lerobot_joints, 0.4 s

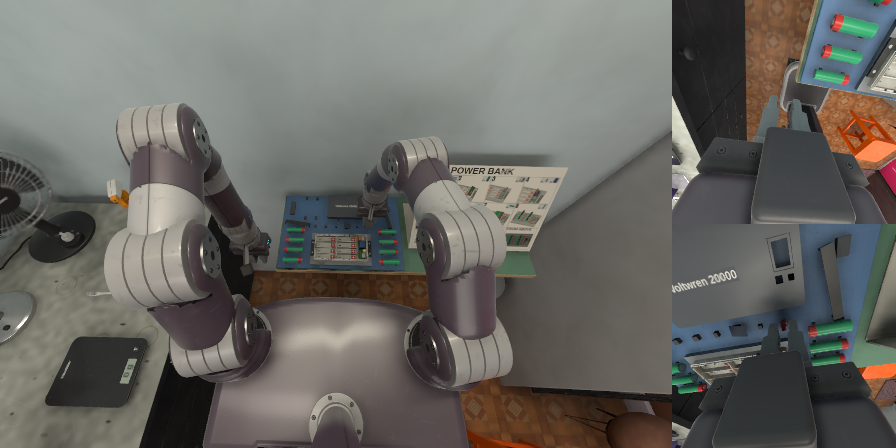R joints -12 49 35 70 0 27 12, 484 -99 926, -1 0 -100, -1 -100 0, 15. L joints 12 22 42 115 4 1 -15, 315 242 985, 0 0 -100, 0 -100 0, 19. Torso joints 868. Base. Camera 10 3 1727, 50 1 -86, 3 -100 0
{"right_j1.pos": -11.8, "right_j2.pos": 48.8, "right_j3.pos": 35.2, "right_j4.pos": 69.5, "right_j5.pos": 0.4, "right_j6.pos": 26.6, "right_j7.pos": 11.9, "right_grip.pos": 16, "left_j1.pos": 11.9, "left_j2.pos": 21.6, "left_j3.pos": 41.7, "left_j4.pos": 115.1, "left_j5.pos": 3.6, "left_j6.pos": 1.3, "left_j7.pos": -15.2, "left_grip.pos": 20, "t1.pos": 867.5, "forward.pos": 0.0, "left.pos": 0.0, "turn_left.pos": 0.0}

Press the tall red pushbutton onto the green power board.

{"right_j1.pos": -11.9, "right_j2.pos": 50.2, "right_j3.pos": 35.2, "right_j4.pos": 68.6, "right_j5.pos": 0.4, "right_j6.pos": 26.1, "right_j7.pos": 12.0, "right_grip.pos": 16, "left_j1.pos": 11.9, "left_j2.pos": 21.6, "left_j3.pos": 41.8, "left_j4.pos": 115.1, "left_j5.pos": 3.6, "left_j6.pos": 1.3, "left_j7.pos": -15.2, "left_grip.pos": 20, "t1.pos": 867.6, "forward.pos": 0.1, "left.pos": -0.2, "turn_left.pos": 0.0}
